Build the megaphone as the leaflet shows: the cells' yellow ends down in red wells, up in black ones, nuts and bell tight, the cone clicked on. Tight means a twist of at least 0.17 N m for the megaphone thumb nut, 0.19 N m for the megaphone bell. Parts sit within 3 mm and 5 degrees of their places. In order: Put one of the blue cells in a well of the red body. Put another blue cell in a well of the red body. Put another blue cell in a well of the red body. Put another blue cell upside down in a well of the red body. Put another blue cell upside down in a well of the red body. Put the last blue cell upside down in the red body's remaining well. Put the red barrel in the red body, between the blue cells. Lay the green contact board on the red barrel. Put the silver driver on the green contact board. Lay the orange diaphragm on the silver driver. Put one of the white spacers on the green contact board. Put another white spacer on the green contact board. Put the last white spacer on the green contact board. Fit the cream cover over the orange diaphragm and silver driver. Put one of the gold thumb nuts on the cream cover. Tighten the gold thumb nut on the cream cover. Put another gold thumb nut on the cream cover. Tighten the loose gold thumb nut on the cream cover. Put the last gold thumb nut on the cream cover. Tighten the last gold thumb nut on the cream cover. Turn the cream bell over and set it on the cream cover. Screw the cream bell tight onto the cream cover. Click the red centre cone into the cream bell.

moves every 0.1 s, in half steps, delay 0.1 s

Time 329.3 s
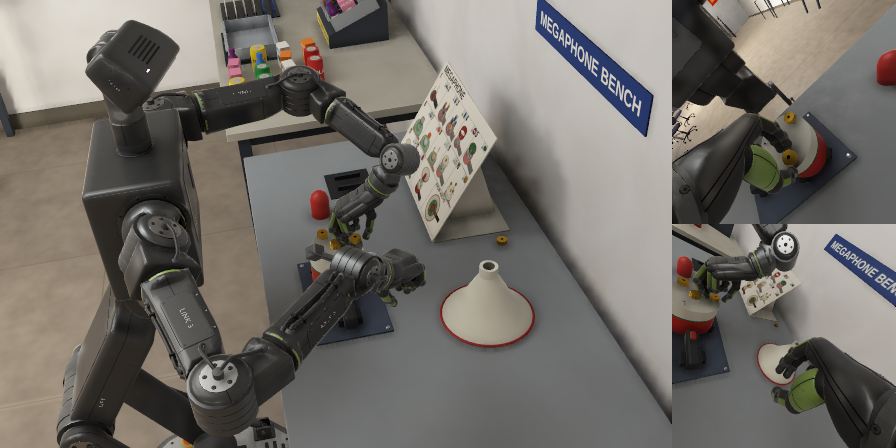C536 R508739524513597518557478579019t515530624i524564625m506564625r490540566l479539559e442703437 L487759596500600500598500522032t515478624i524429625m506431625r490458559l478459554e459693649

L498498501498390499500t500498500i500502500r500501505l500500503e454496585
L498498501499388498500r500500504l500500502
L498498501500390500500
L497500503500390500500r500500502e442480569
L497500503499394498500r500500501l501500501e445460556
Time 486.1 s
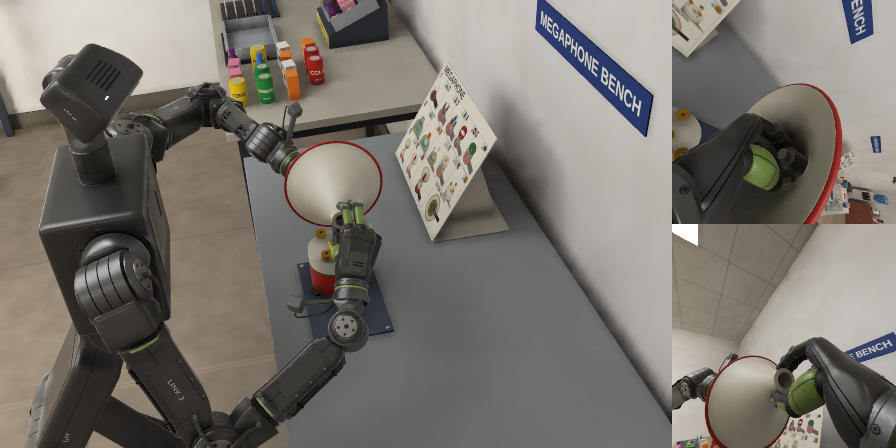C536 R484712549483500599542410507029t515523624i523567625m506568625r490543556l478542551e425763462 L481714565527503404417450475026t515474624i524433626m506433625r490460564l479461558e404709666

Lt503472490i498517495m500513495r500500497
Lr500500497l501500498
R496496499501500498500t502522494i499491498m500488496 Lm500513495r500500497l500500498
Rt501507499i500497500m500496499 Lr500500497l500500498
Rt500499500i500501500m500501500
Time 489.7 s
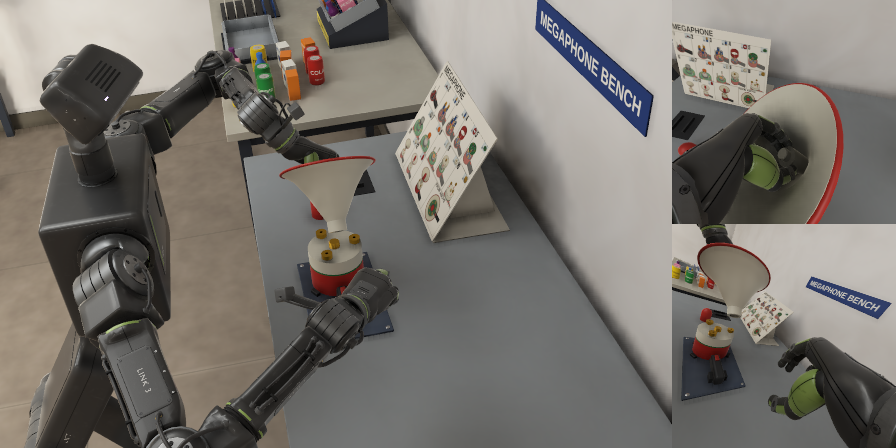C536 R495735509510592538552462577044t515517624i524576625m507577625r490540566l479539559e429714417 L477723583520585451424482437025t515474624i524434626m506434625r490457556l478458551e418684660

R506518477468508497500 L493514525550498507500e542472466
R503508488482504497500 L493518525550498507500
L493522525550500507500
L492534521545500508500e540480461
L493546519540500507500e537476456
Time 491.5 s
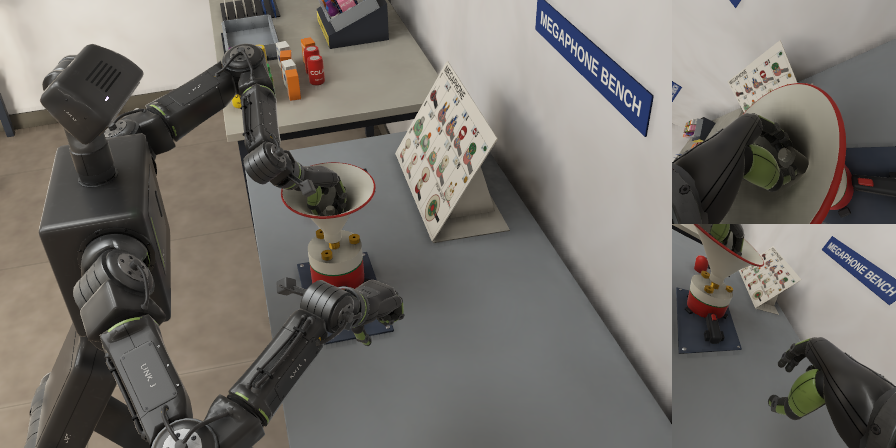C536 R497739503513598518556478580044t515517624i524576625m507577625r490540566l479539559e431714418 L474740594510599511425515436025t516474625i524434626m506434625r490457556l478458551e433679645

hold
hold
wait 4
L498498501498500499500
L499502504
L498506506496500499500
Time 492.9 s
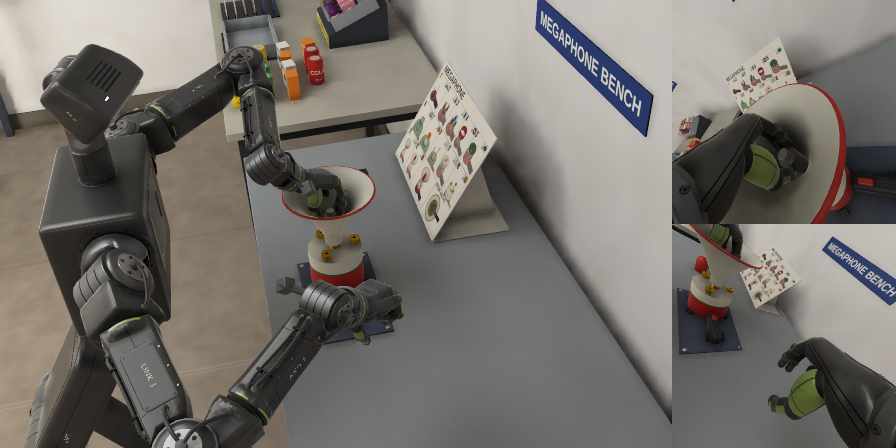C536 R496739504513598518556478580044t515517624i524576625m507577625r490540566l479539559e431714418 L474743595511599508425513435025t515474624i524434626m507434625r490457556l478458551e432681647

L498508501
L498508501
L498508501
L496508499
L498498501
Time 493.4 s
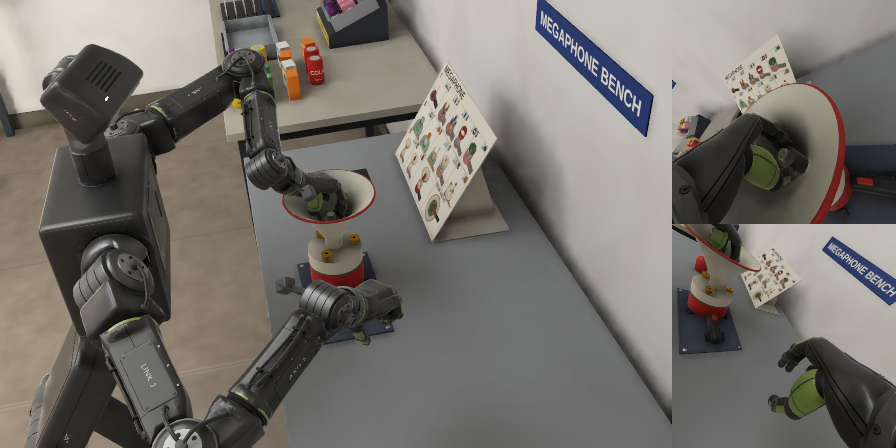C536 R496739504513598518556478580044t515517624i524576625m507577625r490540566l479539559e431714418 L475745595511599508425514435025t515474624i524434626m507434625r490457556l478458551e433683647

hold
hold
hold
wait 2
L498498501500520500500
L498498501500544500500
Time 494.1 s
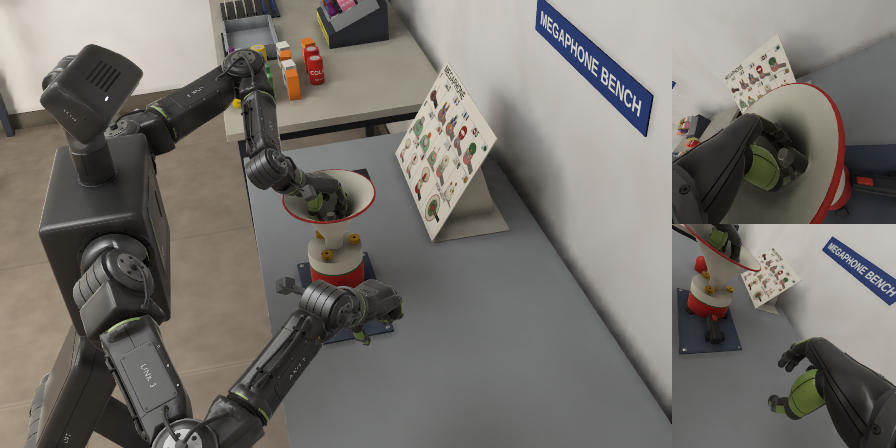C536 R496739504513598518556478580044t515517624i524576625m507577625r490540566l479539559e431714418 L475745595511599508424513437025t515474624i524434625m507434624r490457556l478458551e431682648

L497498503498568499500
L497498503498584499500e408500570
L497500503498594499500
L497500503500596500500
L498500501498584499500e424496537
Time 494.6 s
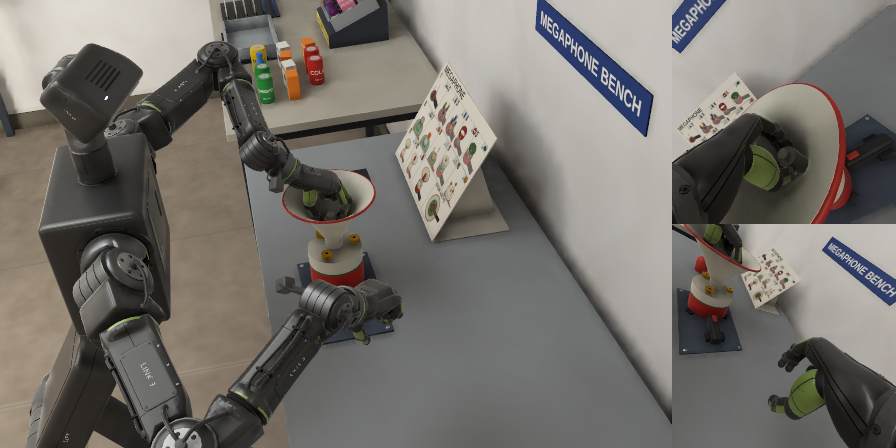C536 R496739504513598518556478580044t515517624i524576625m507577625r490540566l479539559e431714418 L475746595512599499401512502025t516474624i524434625m507434624r490457556l478458551e408683665

L498500501498568499500e454480517
L498500501498558499500
L498500501500554500500
L498498501500550500500
L499498502500546500500e504512501
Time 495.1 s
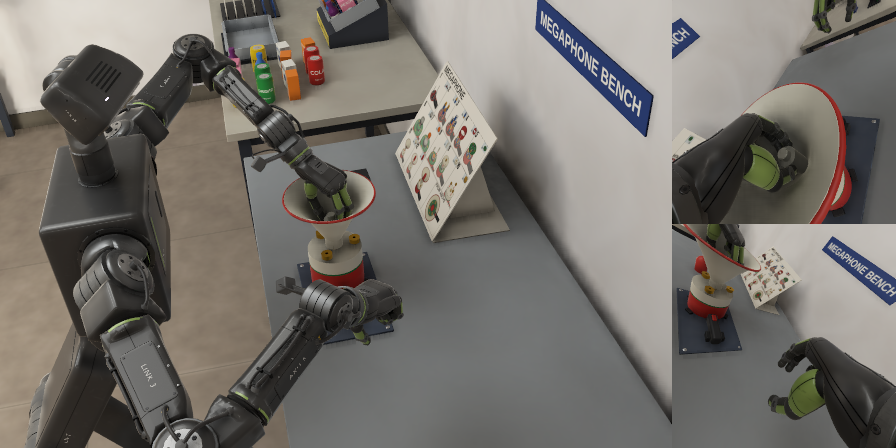C536 R496739504513598518556478580044t515517624i524576625m507577625r490540566l479539559e431714418 L475746595509599491420512558025t516474624i524434626m507434624r490457556l478458551e401678667

L499498502500546500500e507540504
L499498502500554500500e511554505
L499498502500562500500e523562498
L500498500498568499500
L500498500499582498500
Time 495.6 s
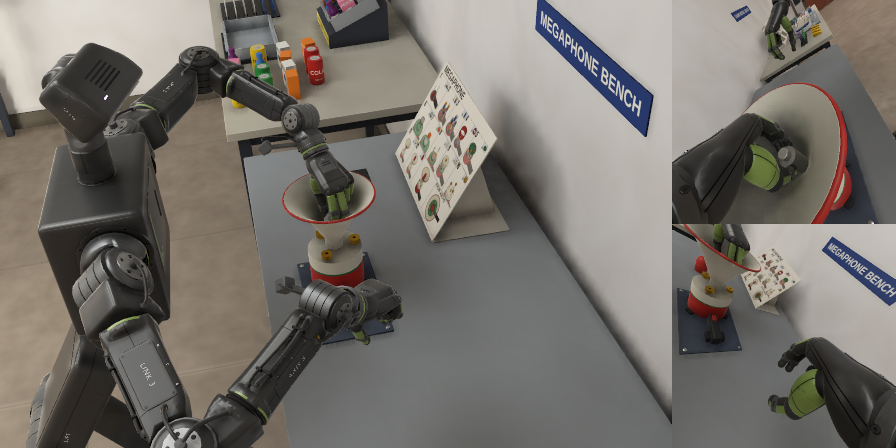C536 R496739504513598518556478580044t515517624i524576625m507577625r490540566l479539559e431713418 L475746595503599488458513590025t516474624i524434626m507434624r490457556l478458551e406691666

L500498500501598498500m499511497
L500498500500608500500
L501498498500610500500
L501498498501604498500e594500420
L501498498501596498500e580490420
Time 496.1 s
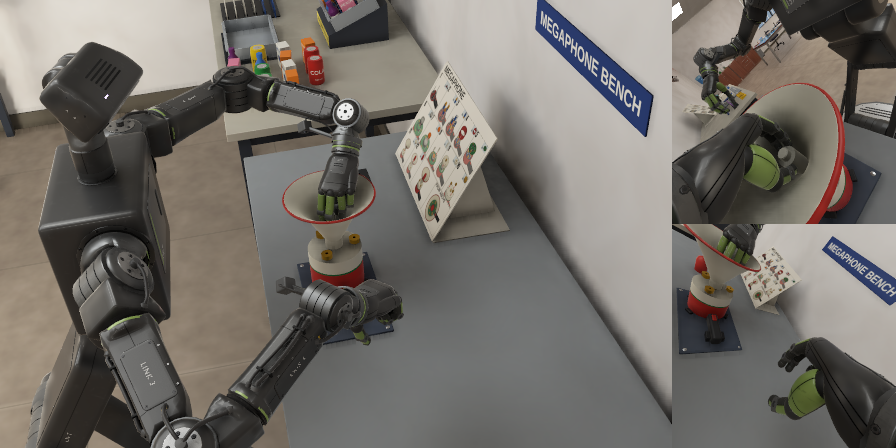C536 R496739504513598518556478580044t515517624i524576625m507577625r490540566l479539559e431714418 L475745595492599488547514587025t516474624i524433626m506434625r490457556l478458551e430696650

L500498500502576501500
L500498500502558501500e541488447
L498498499502534499500
L498498501502514499500
hold
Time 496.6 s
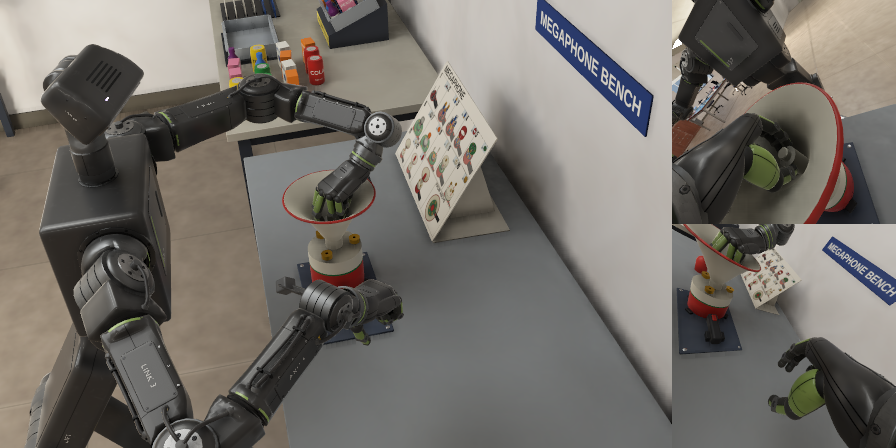C536 R496739504513598518556478580044t515517624i524576625m507577625r490540566l479539559e431714418 L475745595487599494585514550025t516474624i524433626m506434625r490457556l478458551e439694640

hold
L496496501500492500500t501481495i498512497m500507498
L495492503498482499500t500495499i500503499m500502499
L495488503496464499500t500501500i500498500m500499500
L496486501499444498500t501503500i500496500m500496500
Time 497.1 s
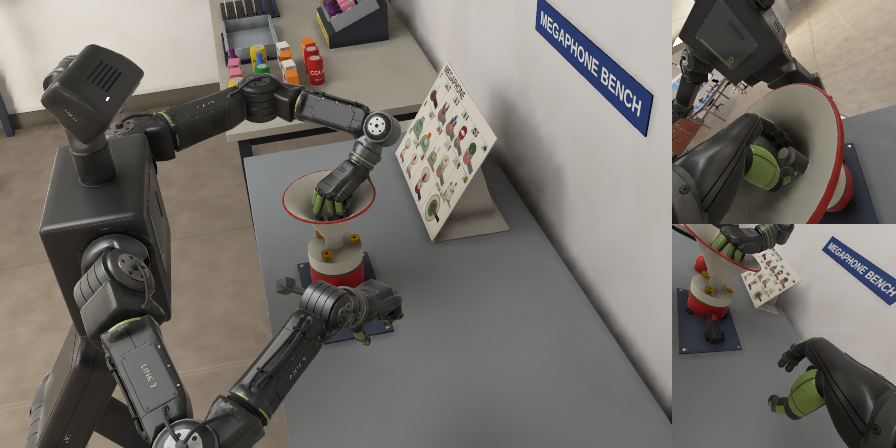C536 R496739504513598518556478580044t515517624i524576625m507577625r490540566l479539559e431714418 L475745595488599492580515558027t515475624i524433626m506433626r490457556l478458551e436694644

L496488501501422498500t501503500i500496500m500496500e441496565
L493494502500404500500i500497500e424494575
L495498505499396502500
L495500503498396499500t501500499
L496500501498398499500r500501501l500501501e409486554
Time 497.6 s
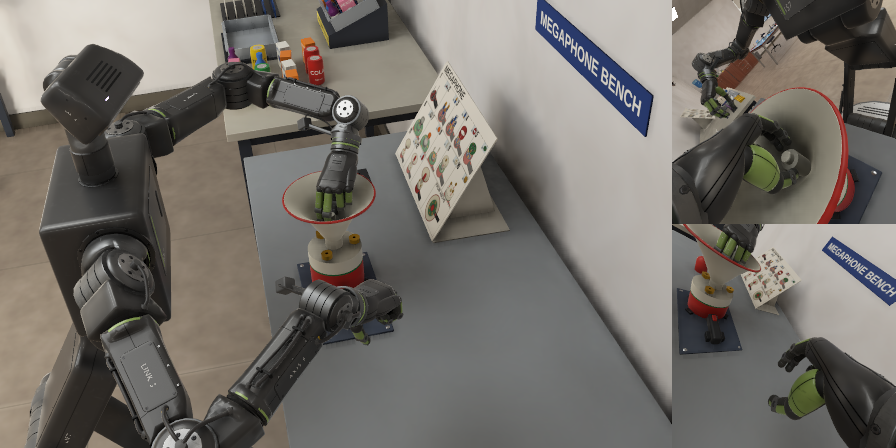C536 R496739504513598518556478580044t515517624i524576625m507577625r490540566l479539559e431714418 L475744595497599487513513598035t516479624i524428626m506429626r490457556l478458551e415693662

L498498501500404500500t500499500r500501502e421468541
L498498499501418498500i499501500r500502506l501502505e447454521
L497500497499436498500t499499501r500501504l501501504e467448508
L496498499500446500500r500503504l500500504
L498496499500450500500r500502503l500500504
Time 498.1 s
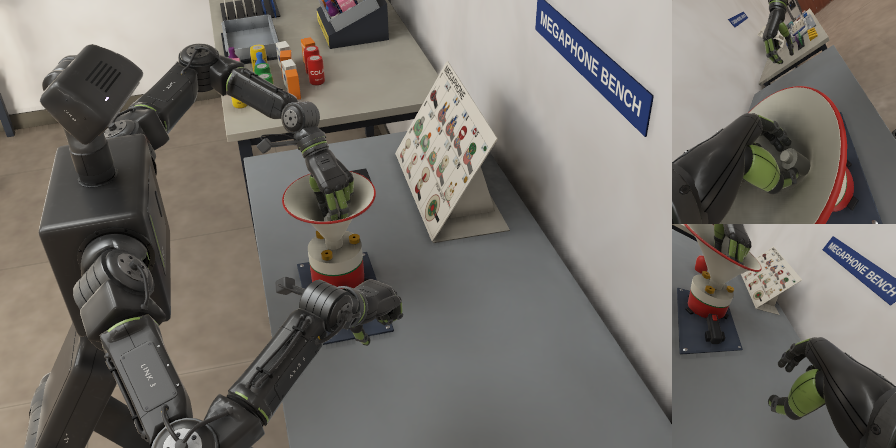C536 R496739504513598518556478580044t515517624i524576625m507577625r490540566l479539559e431714418 L475744595507599489442513580034t516478625i523429626m506429626r490459561l479460555e402682667

L496500499500452500500r500501503l501501503
L496500499500452500500l500500502
L496498499500450500500r500499501l500500501
L498498499500444500500r500499501
L500498500500432500500r500499501e535504487
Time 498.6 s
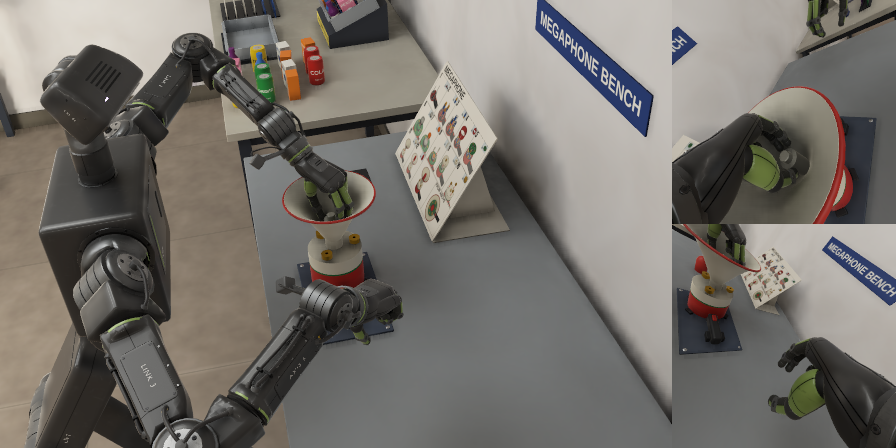C536 R496739504513598518556478580044t515517624i524576625m507577625r490540566l479539559e431714418 L475744595511599494412513546033t515478625i523429626m506429626r490460564l478461559e402680667

L501498498501424498500r500500501
L501496498501414498500r500500501
L501498498500404500500e605492433
L500498500502408501500
L498498499502420501500e589494423
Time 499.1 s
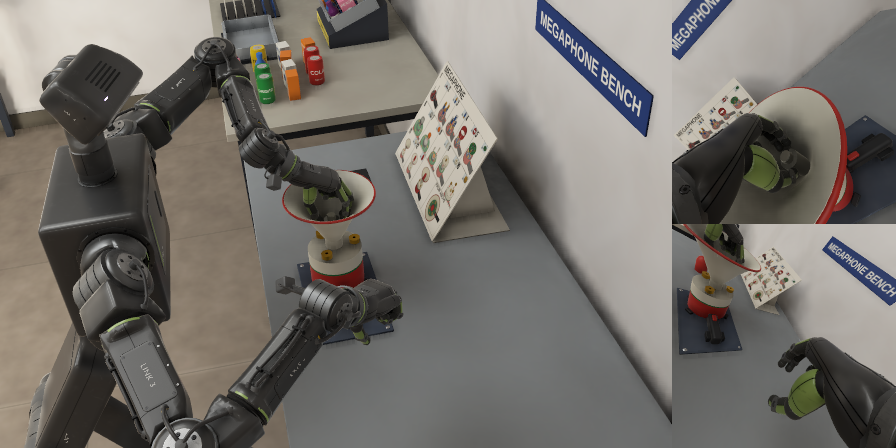C536 R496739504513598518556478580044t515517624i524576625m507577625r490540566l479539559e431714418 L475744595513599504405514471034t515478625i523429626m506429626r490460566l478461559e423679655

L498504499502440501500
L498508501502458501500t500498500
L497508503501476502500t500498499
hold
hold
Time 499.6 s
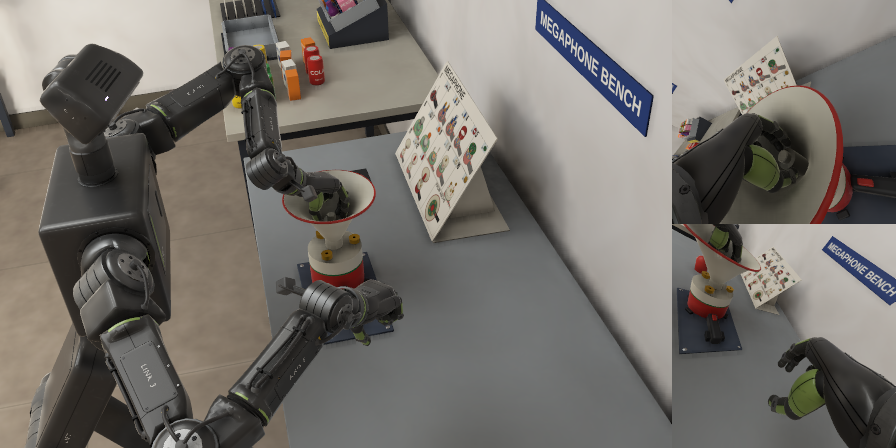C536 R496739504513598518556478580044t515517624i524576625m507577625r490540566l479539559e431714418 L475745595510599510425514435033t515478624i523429626m506429625r490460566l478461559e433680646

hold
L497502503t501500500i500506500m500505500
L499504504t500501500
Li500506500m500505500
L497500503i500506500m500506500
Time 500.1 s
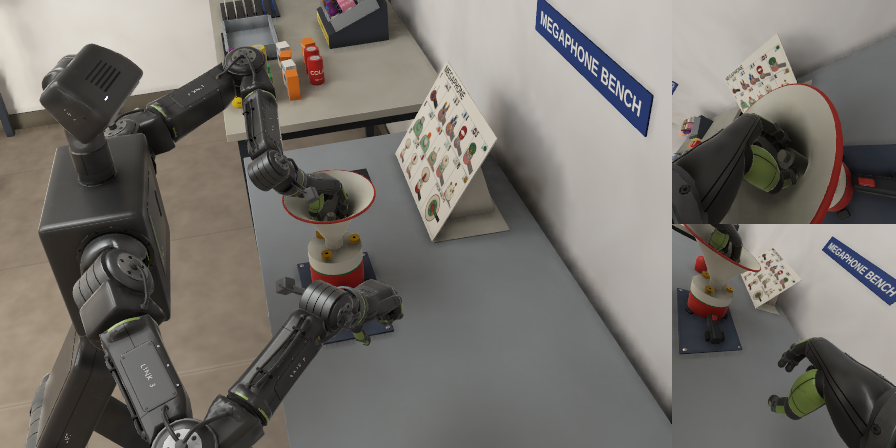C536 R496739504513598518556478580044t515517624i524576625m507577625r490540566l479539559e431714418 L475746595510599510425514435029t515479624i523435626m506434626r490460566l478461559e433681646

Li500501499
L496498501501504498500t500495500i500504499m500502499
L496500501500522500500t501483497i499509497m500506497r500500498l501500499
L496500501500544500500t502474493i498514496m500511494r500500497l501500497e460490541
L497498503498570499500t501479494i498512496m500510495r500500497
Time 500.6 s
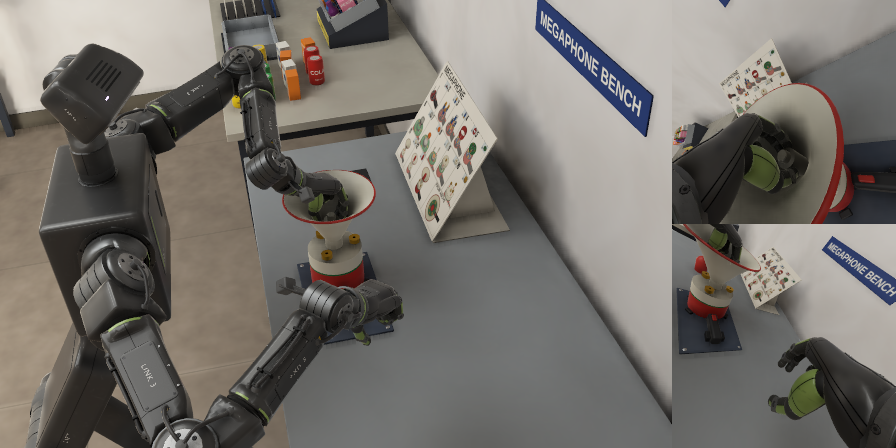C536 R496739504513598518556478580044t515517624i524576625m507577625r490540566l479539559e431714418 L475746595511599508416514448026t516477624i524436626m506436625r490460564l479461558e429680650

L497498503498590499500t500481495m500509496r500500497l501500497
L498498501498598499500t500480495r500500497e396506571
L496500501500598500500t501477494i498514496m499511496r500500497l500500498
L496500501499584498500t501475492i498515495m499512495r500500497l500500498
L496498501498566499500t501474491i497516494m499513494l500500498e457482515
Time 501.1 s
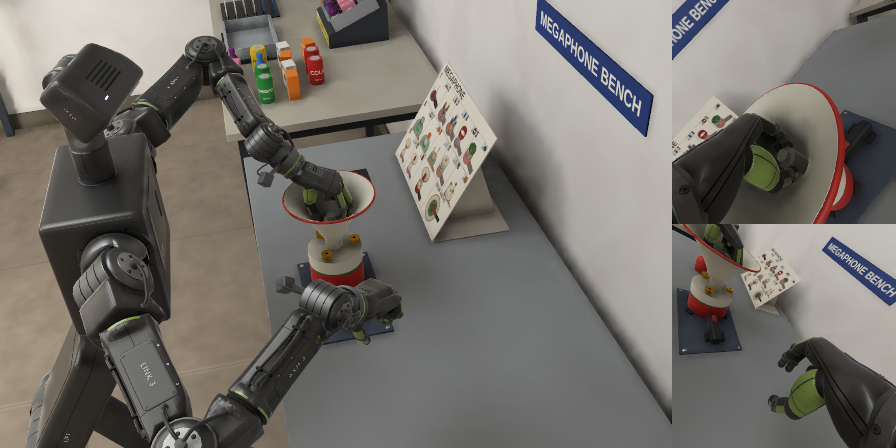C536 R496739504513598518556478580044t515517624i524576625m507577625r490540566l479539559e431714418 L475746595513599497405513529025t516476624i524436626m506436625r490460560l479460554e405681666

L496498501498554499500t501474492m500513494r500499498l500499498
L496498501498550499500t501475492
L498498501500546500500
L499498502500542500500r499499499l500499499e504498499
L499498502500540500500e502536509
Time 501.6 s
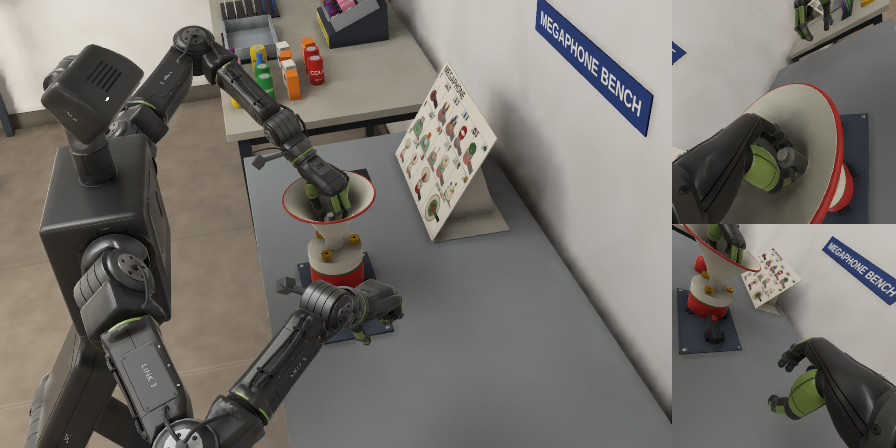C536 R496739504513598518556478580044t515517624i524576625m507577625r490540566l479539559e431714418 L475746595510599491428513568025t516476624i523436626m506436625r490459558l479459552e403675665

L497498503498540499500t501476493i498516495r500499499l500499499
L497498503500552500500t501474492r500499499e514562504
L499498502500566500500e528570497
L498498501498572501500r500499499
L497498503498586499500
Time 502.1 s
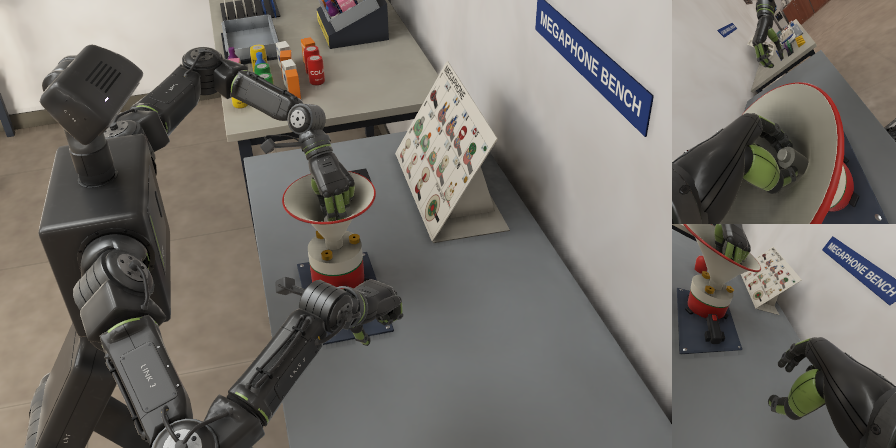C536 R496739504513598518556478580044t515517624i524576625m507577625r490540566l479539559e431714418 L475746595503599487472514595025t516476624i524435626m506436625r490458556l478458551e408690666

L499498502500606500500t500476492
L499498502500614500500t500477493m500513495e606516431
L499498502500616500500t500475492i498517494m500514494
L498498501500612500500e596500412
L498498501502602501500i497517494e585488409
